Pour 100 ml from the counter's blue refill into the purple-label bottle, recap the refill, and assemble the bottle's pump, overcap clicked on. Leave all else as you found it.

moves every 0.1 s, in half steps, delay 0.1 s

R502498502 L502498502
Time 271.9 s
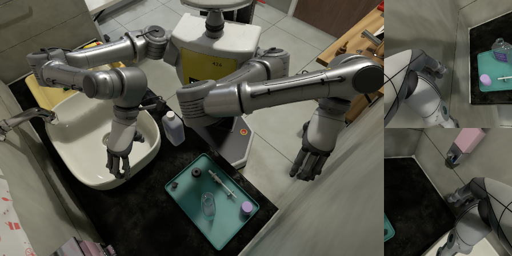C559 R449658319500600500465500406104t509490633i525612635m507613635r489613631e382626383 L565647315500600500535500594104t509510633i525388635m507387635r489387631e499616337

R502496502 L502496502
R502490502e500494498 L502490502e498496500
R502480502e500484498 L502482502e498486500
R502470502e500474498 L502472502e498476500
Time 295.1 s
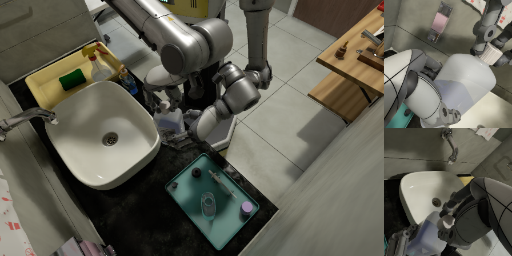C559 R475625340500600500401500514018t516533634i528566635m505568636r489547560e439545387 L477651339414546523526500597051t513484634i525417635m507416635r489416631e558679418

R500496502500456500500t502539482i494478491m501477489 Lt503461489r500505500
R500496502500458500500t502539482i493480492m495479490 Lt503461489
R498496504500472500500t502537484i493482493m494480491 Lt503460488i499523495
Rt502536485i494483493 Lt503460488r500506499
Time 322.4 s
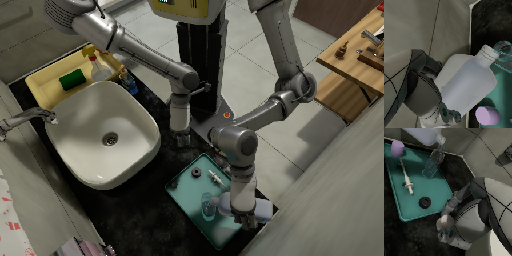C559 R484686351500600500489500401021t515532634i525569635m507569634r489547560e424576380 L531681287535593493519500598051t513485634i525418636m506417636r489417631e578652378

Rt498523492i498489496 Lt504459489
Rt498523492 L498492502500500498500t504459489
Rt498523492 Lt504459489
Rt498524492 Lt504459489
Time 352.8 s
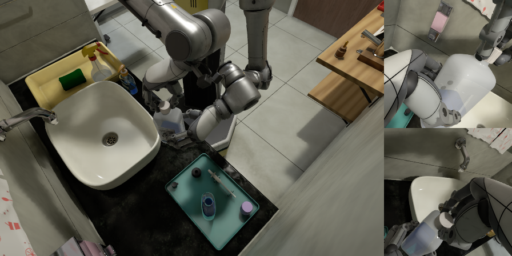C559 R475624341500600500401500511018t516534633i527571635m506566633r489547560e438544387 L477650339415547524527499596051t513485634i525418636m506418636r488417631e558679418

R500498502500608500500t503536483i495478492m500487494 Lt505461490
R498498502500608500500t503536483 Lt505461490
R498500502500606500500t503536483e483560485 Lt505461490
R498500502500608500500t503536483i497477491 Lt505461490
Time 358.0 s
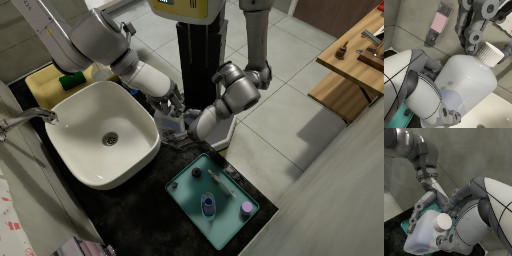C559 R475625339500600500591500458042t514521634i525580635m507580635r489543571e391539398 L477651339415546524527500596051t513486634i524419636m506418636r489417631e558679418

R502498504 Lt509461490
Lt509461490
Lt509461490
Lt509461490
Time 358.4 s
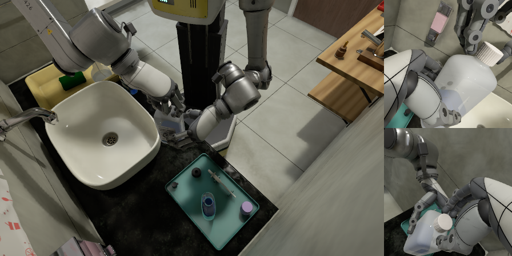C559 R475625340500600500591500458042t514521634i525580635m507580635r489543571e391539398 L477651339415546524527500596051t513486634i524419636m506418636r489417631e558679418

Lt509461490
Ri500499500 Lt509461490
R500498506498488500500t501504500i500497500m500497500 Lt509461490
R501498510498470500500t500507499 Lt509461490
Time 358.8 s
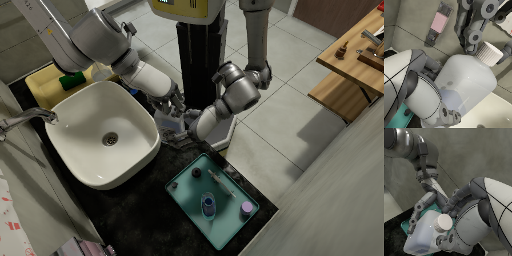C559 R475625340500600500591500459042t514521634i525579635m507580635r489543571e391540398 L477651339415546524527500596051t513486634i524419636m506418636r489417631e558679418

R499498512500440500500t500499500i501500500m500500501 Lt509461490i499520495
R499498510502410500500t500500501i500499500m500499500 Lt509461490
R498498506502392500500t500508499i500495499m500496499r500500499 Lt509461490
R502500504502390500500t500499500i500499500m500499500r500500501 Lt509461490
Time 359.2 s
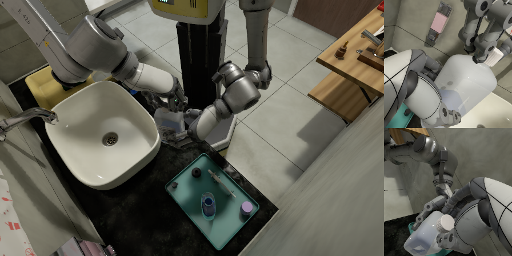C559 R475624341500600500600500498038t514523634i526578635m507578636r489543571e389550394 L477650340415547524527500596051t513486634i524419636m506418636r489417632e558679418

R504498504500422500500t500499500m500500501 Lt509461490
R502498504500466500500t499497501m500501501r500500501 Lt509461490r500505499
Lt509461490
R496498506 Lt509461490
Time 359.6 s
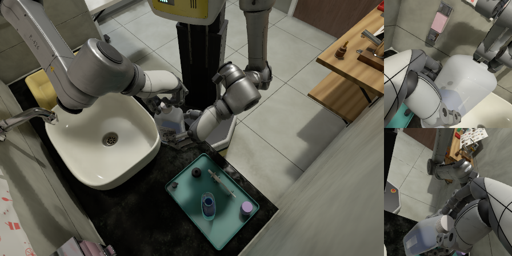C559 R476625341501600500586500551035t514525634i526576635m507577636r489543572e399560387 L477651339415546524527500596051t513486634i524419636m506418636r489417631e558679418

Lt509461490
Lt509461490
Lt509461490
R502498502 Lt509461490
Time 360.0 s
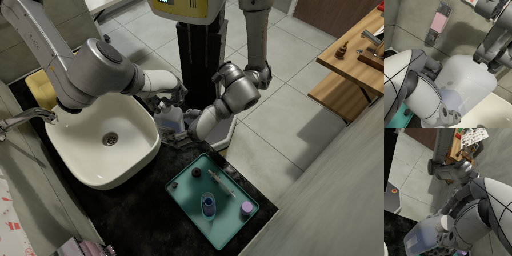C559 R476625341500600500586500550035t514526634i526576635m507576636r489543572e399560387 L477651339415546524527500596051t513486634i524419636m506418636r488417631e558679418

Lt509461490
Lt509461490
Lt509461490
Lt509461490
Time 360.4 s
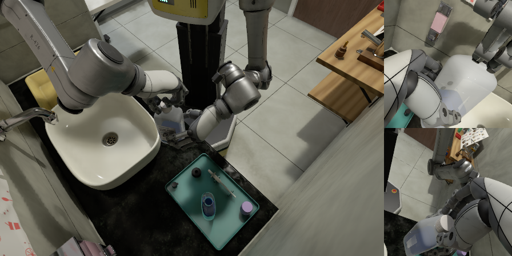C559 R476625341500600500586500550035t514526634i526576635m507576636r489543572e399560387 L477651339415546524527500596051t513486634i524419636m506418636r488417631e558679418

Rt501504500i500497500m500496500 Lt509461490
Rt501506500i500494500m500493500
Rt501506500i500491500m500490500
Rt500501500i500495500m500494500
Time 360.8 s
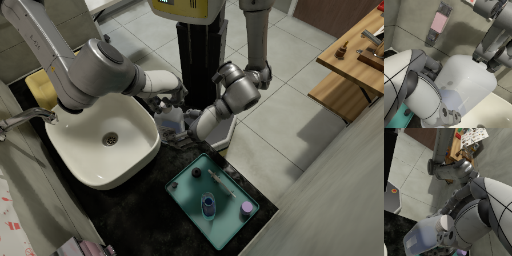C559 R476625341500600500586500550027t515529635i526572635m507571636r489543572e399560387 L477651339415546524527500596051t513486634i524419636m506418636r488417631e558679418

Ri500495500m500498499
Rt501515496i499495498m499493497r500500499
Rt504532488i498487495m499486493r500500497
Rt506546479i497480492m499479490
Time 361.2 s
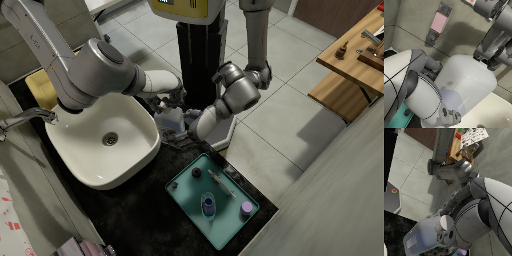C559 R476625341500600500586500550023t515529635i526568636m507568636r489543572e399560387 L477651339415546524527500596051t513486634i524419636m506418636r488417631e558679418

R498498504t506545478i496479492m499478489r500500497
Rt506544479r500500497
Rt505542480r500500497
Rt505540481i497480492m498479490r500500497
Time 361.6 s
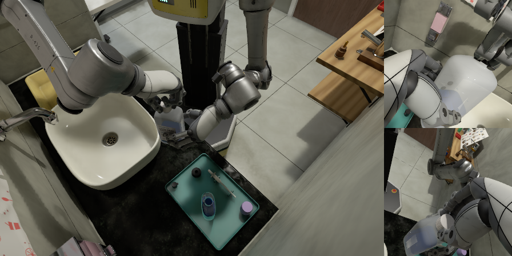C559 R476625341500600500586500550020t515532634i525568635m508568635r489543567e399560387 L477650339415546523527500596051t513486634i524419635m506418636r488417631e558679418

Rt504538483i498481493m498481491r500501497
Rt504536485i498482494m498482492r500501497
R500498504500504500500t504534486i497483494r500501497
R500498504500516500500t503533486i497484494m500483492r500501497
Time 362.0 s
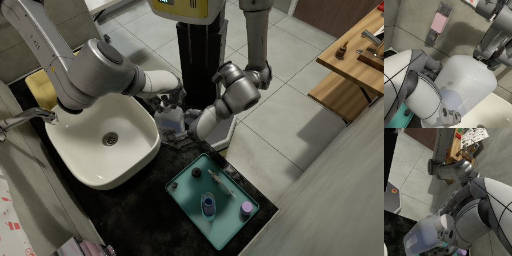C559 R476625341500600500586500550020t516532634i526568635m506568635r489544563e399560387 L477651339415546524527500596051t513486634i524419635m506418636r488417631e558679418

R498498504500526500500t503532487
R498498504500536500500t503532488m500484493r500501499
R498498504500542500500t503532488i497485495r500502499
R498498504500544500500t503531488i496486495
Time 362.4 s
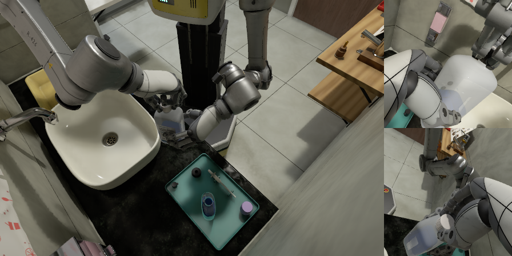C559 R476625341500600500595500532020t515532634i527568635m507567635r489545561e394557390 L477651340415546524527500596051t513486634i524419636m506418636r489417631e558679418

R498498504500538498500t503531488m499486494
R500498504498524498500t503530488
Rt503531488i496485495
Rt503532487m500485493 Lt509460490
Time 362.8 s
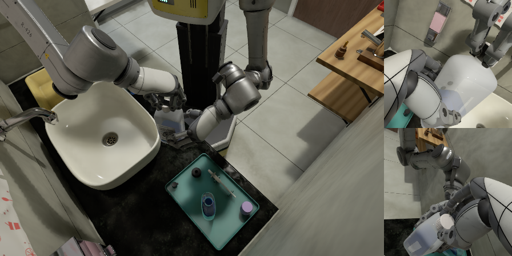C559 R476625341500600500599500512020t515532634i527568635m506567635r489547560e391554392 L477650340415546525528501596051t513486634i525419636m506418636r489417631e558679418

R498498502500502500500t503532487i496484494 Lt509460490
Rt503532487 Lt509460490
R500498504t503532487 Lt509461490
Rt503532487 Lt509461490
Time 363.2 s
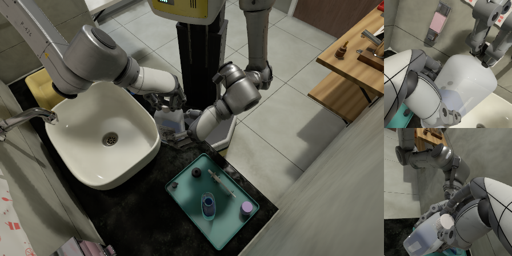C559 R476625341500600500599500512020t515532634i527568635m506567635r489547560e391555392 L477651339415546525528501596051t513486634i525419636m506418636r489417631e558679417

Rt502532487 Lt509461490
R498498506t502532487 Lt509460490
Rt502532487 Lt509460490
Rt502532487 Lt509460490r500505499
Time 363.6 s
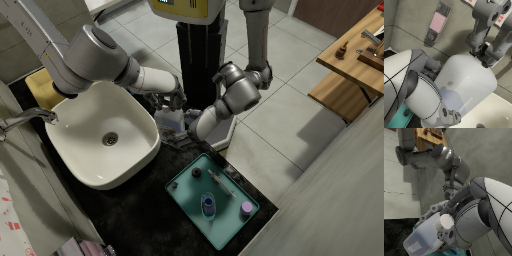C559 R476625341500600500599500512020t515532634i527568635m506567635r489547560e391554392 L477650340415546525528501596051t513486634i525419636m506418636r489417631e558679418

Rt502532487 Lt509460490
Rt502532487 Lt509460490
Rt502531488m500486494 Lt508466492i499517496m500510497r500504499
Rt501528490i496486495m500487495 Lt503485499i499507499m500504499r500502500
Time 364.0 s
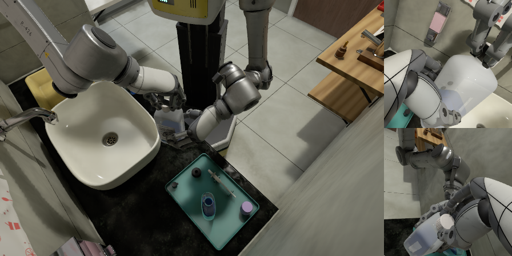C559 R476625341500600500599500512020t515532634i527568635m506567635r489547560e391554392 L477650340415546524528501596051t513486634i525419636m506418636r489417631e558679418

Rt501526491i496487495m501488495 Lt500501500i499500500m499500500r500499500
Rt501524492i497488496m500489496 Li500499500m500499500
Rt500523492 Lm500499500r500499500
Rt500523493m500490496 Lt500499500i500498500m500499500r500499500
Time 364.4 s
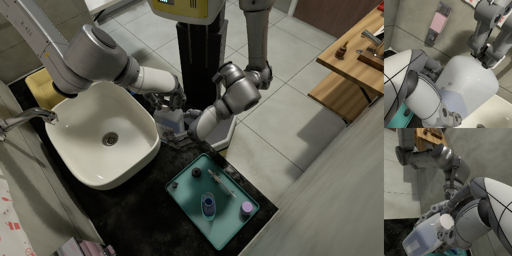C559 R476625341500600500599500512020t515532634i526569635m506567635r489547560e390554392 L477650339415546524527500596055t512489634i525418636m506416636r489415632e558679418

Rt500523493 Lt500501500i500497500m500498500r500498500
Rt500524492i497487495m501489495 Lt500503500i500494500m500494500r500494500
Rt500524492 Lt499504499i500492500m500492499r500492500
Rt500524492i497487496 Lt499505499i500490500m500491499r500490500
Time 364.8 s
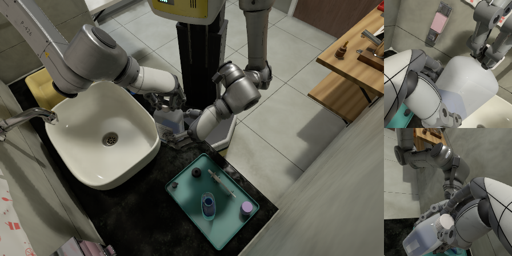C559 R476625341500600500599500511020t515532634i527569635m507567636r489547560e390554392 L477650339415546524527500596060t512490634i525415636m506414636r489413632e558679418

Rt500525492 Li500492500m500493500r500492500
Rt500525491 Lt500502500r500496500
Rt500525491i497486495
Rt500524491 Lr500501500
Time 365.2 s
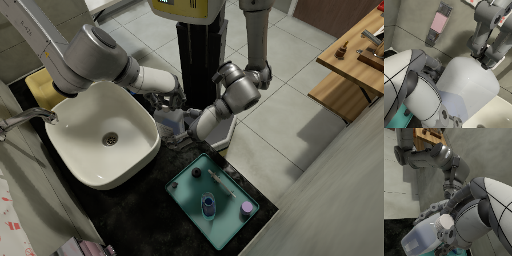C559 R476625341500600500599500511020t515532634i527569635m507567636r489547560e390554392 L477650339415546524527500596075t511495633i525404636m506404636r489402632e558679418

Rt500524492
Rt500524492
Rt500525491 Lt500499500
Rt500525491
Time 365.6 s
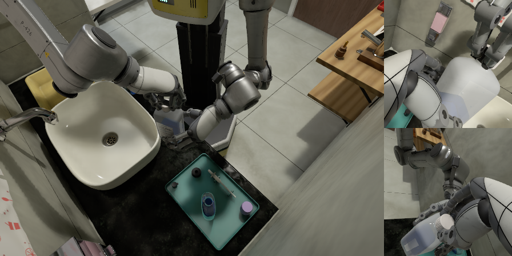C559 R476625341500600500599500511020t515531634i527568635m507567636r489547560e390554392 L477650339415546524527500596075t511495634i525404636m506404636r489403632e558679418

Rt500525491
Rt500525491
Rt500525491
Rt500525491 L500498502
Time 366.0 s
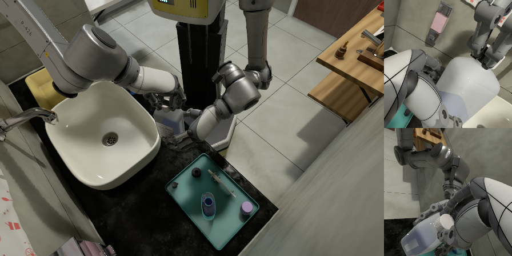C559 R476625341500600500599500511020t515531634i527568635m507567636r489547560e390554392 L477650339415546524527500596074t511494634i525404636m506404636r489403632e558679418

Rt500525491 L504496502
Rt500525491 L516488499
Rt500525491 L532478494
Rt501525491 L549470489
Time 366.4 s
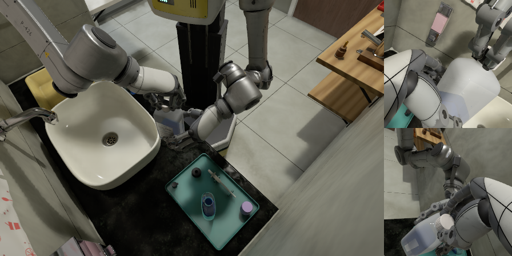C559 R476625341500600500599500511020t515531634i527568635m507567636r489547560e390554392 L479649339415546524527500596074t511494634i525404636m506404636r489403632e561678416

Rt501525491 L559466485
Rt501525491 L551470487
Rt501525491 L536478492
Rt501525491 L518488499
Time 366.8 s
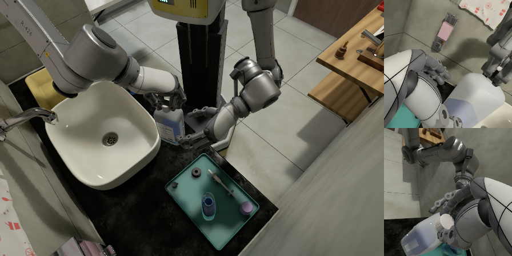C559 R476625341500600500599500511020t515531634i527568635m507567636r489547560e390554392 L490643336415546524527500596074t511494634i525404636m506404636r489403632e569675412

Rt501525491 L506494500
Rt501525491
Rt501525491
Rt501525491
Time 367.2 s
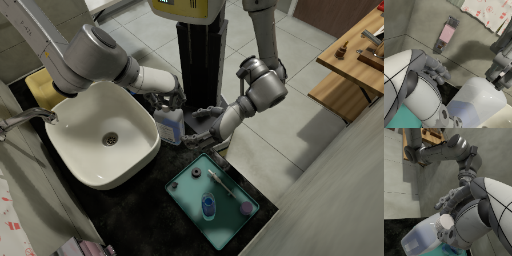C559 R476625341500600500599500511020t515531634i527568635m507567636r489547560e390554392 L491642335415546524527500596074t511494634i525404636m506404636r489403632e570675412

Rt501525491i496486495 L500498504
R500494502t501525491
Rt501525491 L502500504
Rt501526491m499488495
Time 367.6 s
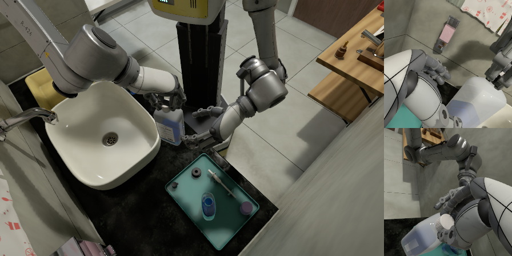C559 R476625341500600500599500511021t515531634i526569635m507567636r489547560e390554392 L492642335415546524527500596074t511494634i525404636m506404636r489403632e570675412

R498496504t501527491i498485495
Rt501527490
Rt501527491 L498498504
Rt501527491 Li500499500m501500499
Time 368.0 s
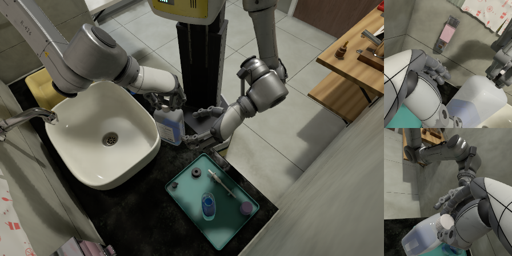C559 R476624341500600500599500511020t515532634i527568635m506567636r489547560e390554392 L492643335415546524527500596074t511494634i525404636m506404636r489403632e570675413

Rt500527491 Lt499503501i498496501m500509498r500504499
Rt500527491 Lt499508501i496490500m499530485r499523492
Rt500526491 Lt498513500i493487499m499546460r499546472
Rt500526491 Lt498512499i493489498m501537452r500547448
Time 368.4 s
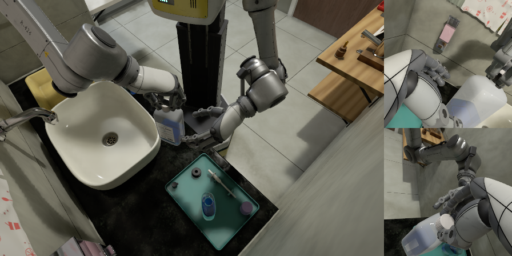C559 R476624341500600500599500511020t515532634i527569635m506567636r489547560e390554392 L492643335415546524527500596074t511498634i523399636m506416632r488411630e570675413

Rt500527491 Lm501518466r501528454
Rt500527491 Lr501507470
Rt500527491 Lm500501493r501500489
Rt500526491 Lr501500495
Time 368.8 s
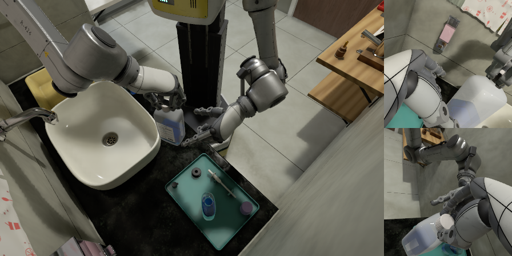C559 R476624341500600500599500511020t515532634i527569635m506567636r489547560e390554392 L492643335415546524527500596073t509510633i516388634m506453585r489457575e570675413

R498496506500496500500t500525491 L500498502t501496501i500503501
R497496510500482500500t500524491i496486495m500489495 L506498500498502496500t501493500i500505501r500500499
R497496516500466500500t499523492m500490496 L514500499493504490500t501494500
R499500522500446500500t499523492 L524506495487506481500t501496500i500505500
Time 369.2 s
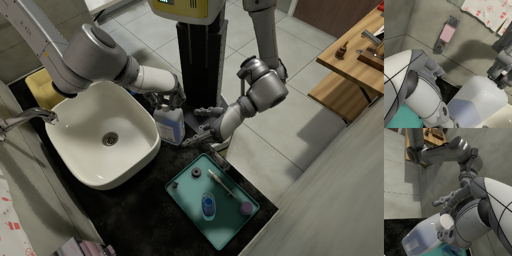C559 R475624342500600500598500520020t515531634i526569635m506567636r489547560e391556391 L493643335416548524528501596065t510504634i516392635m506453580r489457572e572674411

R497504528500432500500t500525491m500489495 L530516494481508475500t501495500i500505500e531480480
R496510530500428500500t500526491i498485495 L528530493479510471500t501494500i500505500e531482486
R496512532500426500500t500526491 L522540495480512469500i500505500e528484491
R496514532500426502500t499526491m500488495 L516546499480512469500t501495500i500505500e524486493
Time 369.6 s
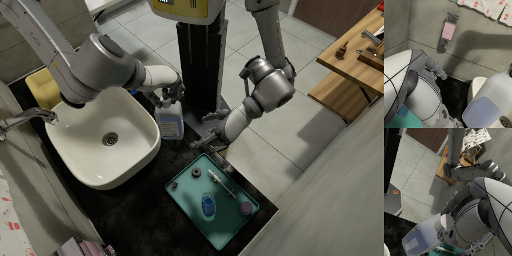C559 R475626347501600500578500562021t515531634i526569635m506567636r489547560e399561387 L499649333428566521534507594056t511498634i516399635m506453580r489457572e579670409

R496514532500426502500t499525491 L512548499478512469500t501494500i500505500
R496514532502426502500t499525491m500489495 L508550500478510469500t501494500i500505500
R496514530502424502500t499525491 L506550500478510469500t501495500i500505500
R496514530500424502500t499525491 L504550502477510471500t501495500i500505500
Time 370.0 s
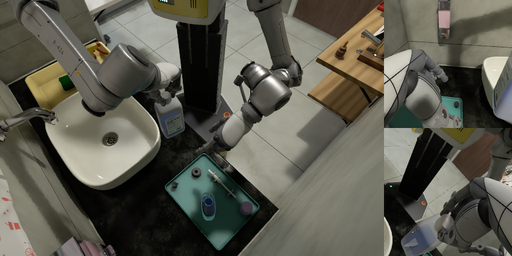C559 R474630353501600500535499594020t515531634i526569635m507567635r489547560e409564384 L503660332446583515544513589046t512491634i516405635m506453580r489457572e583669410

R496516530500424502500t499525491e557494491 L504550502478512469500t501495500i500505500
R494516530500426502500t499525492 L502550502480512469500t501496500i500505500
R494516530500426502500t499525492 L502552502480510469500t501496500i500505500
R496516530498426502500t499525492 L500554504478510469500i500505500
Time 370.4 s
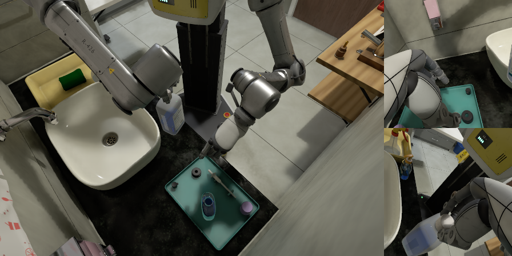C559 R474634359501600501482500598020t515531634i526569635m507567635r489547560e418562382 L504672331467594505555515582038t513486634i516411635m506453580r489457572e585668411

R496514530498426502500t499525491m500489496 L500554504477510471500i500505500
R496514530500426502500t499525491i497486495 L500554504477512471500i500505500
R496516530500426502500t499525491m500490496 L500554502478512469500t500498501i500505500
R497518528500426502500t498524491 L500554502478510469500i500505500
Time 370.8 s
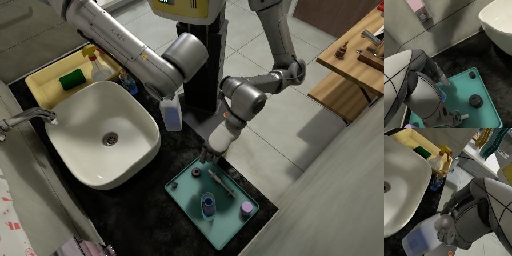C559 R473638364501600500434500575021t515531634i526568635m507567636r489547560e424559382 L506684331488599491564515575032t513484634i516417635m506453580r489457572e585669413

R495526524500434502500t498524491 L498554502479510471500t501497500i500505500
R497542518500454500500t498525491m500489495 L498548502481510473500t501496500i500505500
R497562512500472500500t499526491i497485495m500488495 L498538502485508479500t501496500i500505500
R498578506t499527491e518542491 L500524500491504487500t501496500i500505500
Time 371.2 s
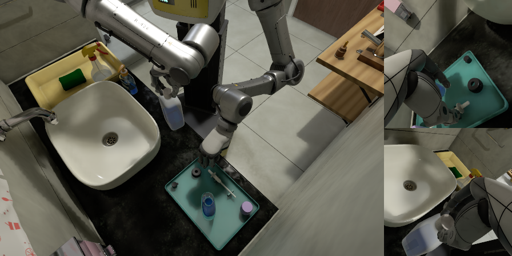C559 R473644368500600500410500544021t515531634i526568635m507567636r489547560e426559382 L506694330505598479571511569027t513481634i517422636m506454580r489457572e583670415

R500586504t499528490i497484494 L500510500494502494500t501496500i500505500
R500586502498500500500t499527490 Lt501495500i500505500
R498580504t499527491i498485495 Lt501496500i500506500
R498564504t498527491 Lt501495500i500506500
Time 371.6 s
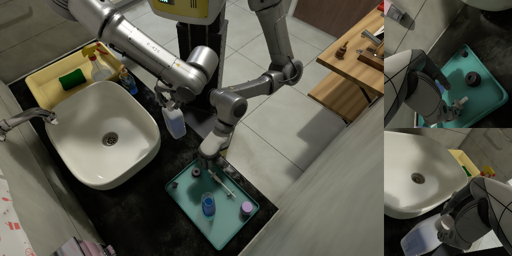C559 R473662368500600501408499539021t515531634i525568635m507567636r489547560e430569380 L507697329511596474574510567019t514476634i517428636m506454580r489457572e583671416

R500546504t498527491 L498498504t501495500i500506500
R498526502t498526491 Li500506500
R500512504t498526491m500489495 Lt501495500i500506500
Rt498525491i497486495 Lt501496500i501506500
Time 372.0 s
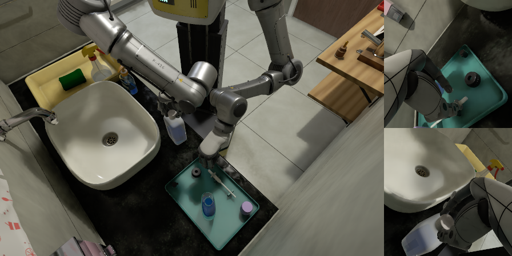C559 R473673368500600500408500539020t515531634i526568635m507567636r489547560e431577380 L507697330511596474574510567009t515470634i517436636m506453580r489457572e583671416

Rt498525492m500490496 Lt501495500i501506500
Rt498525491 Lt501495500i501506500
Rt498526491 Lt501495500i501505499
Rt498526491 Lt501495500i500503499
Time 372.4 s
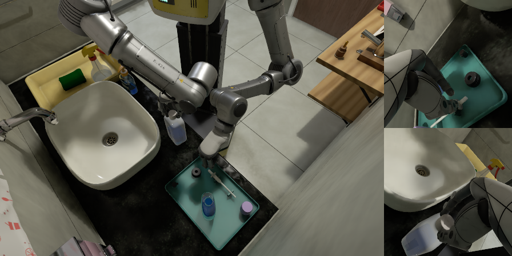C559 R473673368500600500408500539021t515531634i526568635m508567635r489547560e432577380 L507697330511596474574510567001t516465634i518442636m506453580r489457572e583671416

Rt498527491i497486495m499489496 Lt501495500
Rt498527491 L498496500t501496500
Rt498527491 Lt501495500
Rt498526491 Lt501495500
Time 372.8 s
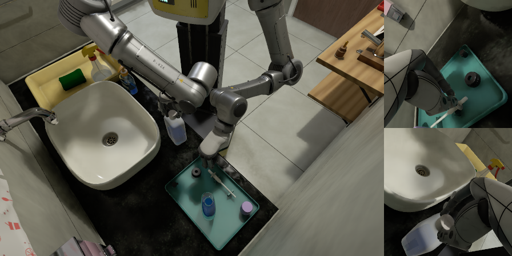C559 R473673368500600500408500539021t515531634i526568635m507567636r489547560e431577380 L506697329511596474574510567000t517459634i518444635m506453580r489457572e583671416

Rt498526491 Lt500497500i500501500
Rt498526491 Lt501490497i502510497m500500497r500500497
Rt498523493i497488496m500491496 Lt500495498i501506498
Rt499510498i499495499m500496499 L496508502i501506498m501500496r500500497
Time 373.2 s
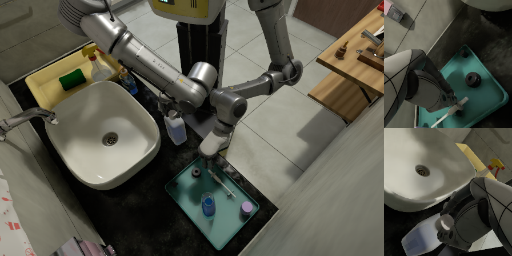C559 R473673368500600500408500539021t515531634i526568635m507567636r489547560e431577380 L506697329511596474574510567000t517456635i518444636m506453579r489457570e583671416

Rt500499500i501500500m500501500 L494520502m501500497r500500497
Ri500501500 L492534502m500500497r500499497
Rm500501500 L494542498i501505499m500499498
Rt500500499i499502500m500501500 L496540496500498500500t501496499i501504499
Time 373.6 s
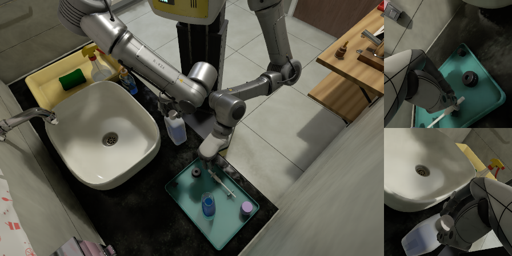C559 R473673368500600500408500539024t515528634i527569635m507568636r489547560e431577380 L506701329511596474574510567000t517457634i518445635m507453575r489456567e581672417

Rt500499500i500503500m500502500 L500532496
Rt499495500i500507500m500508500r500499502 L500526500
Rt499494500i500507500m500509500r500498506 L500522502t501496498
Rt499494499r500497507 L500520504t502492497i501507497
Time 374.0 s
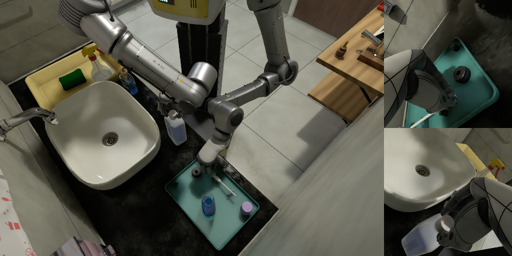C559 R473673368500600500408500539033t514525634i526574635m507574636r489546561e431577380 L505709328511596474573510568000t517458635i519445636m507452574r489456566e579673419

Rt500499500m500502500r500498507 L500526504m500500501r500500501
Rt500501500r500499505 L502528504
Rr500500504 L502530504t501492498i501507498m500501502r500500502
Rr500500502 Lt501492498
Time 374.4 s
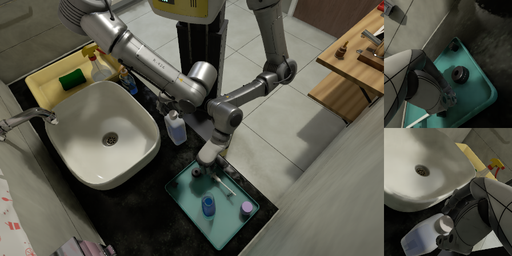C559 R473673369500600500408500539039t514523634i526577635m507578636r489544570e432578380 L505710328510596473573511567000t517457634i518444635m507452575r489456567e579673419

Rt500501500 Lt501492498
hold
L504528504
R498498500
